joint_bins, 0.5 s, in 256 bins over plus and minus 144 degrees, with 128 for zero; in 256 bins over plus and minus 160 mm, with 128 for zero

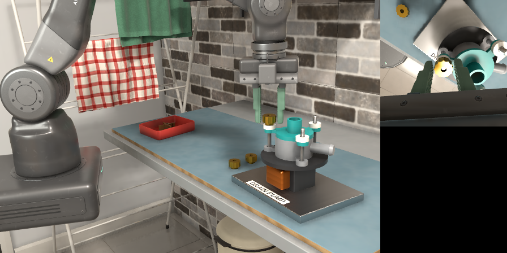R joints 10 35 85 0 59 -77, 534 -151 164, 0 0 -100, 92 -40 0, 33. Torso joints 433. Camera 257 -953 408, 13 95 -29, 99 -16 -6

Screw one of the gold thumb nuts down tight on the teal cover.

128 128 128 128 128 128 0 128
